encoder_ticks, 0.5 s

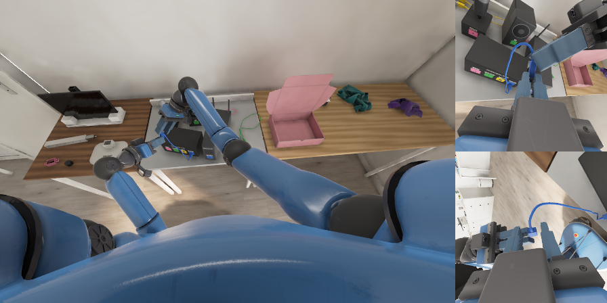R joints -31 50 59 48 -101 0, 528 246 323, -35 64 -68, 54 -46 -70, 34. L joints 31 -6 133 50 -87 -14, 488 259 306, 76 -44 -48, -23 -87 44, 9. Torso joints 732. Base. Camera 96 -5 860, 49 -4 -87, -8 -100 0
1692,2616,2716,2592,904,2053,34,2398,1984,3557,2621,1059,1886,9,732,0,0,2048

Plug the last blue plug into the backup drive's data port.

1689,2613,2714,2592,912,2050,0,2398,1984,3557,2621,1059,1885,0,732,0,0,2048
